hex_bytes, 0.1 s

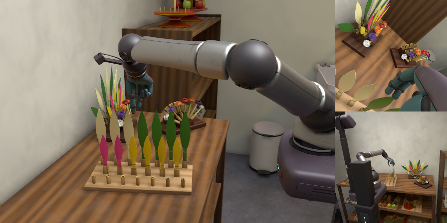R -108 362 1000, -3 100 -3, 10 3 99, 39, tips 15 20 125, 24 74 126, 6 74 125, -10 40 66, -21 39 60. Base. Camera 619, 0 35 94, 100 1 0

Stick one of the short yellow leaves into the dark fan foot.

8167CE8D67E77E57FA980800800800800800800800800800800800800800800800800800800
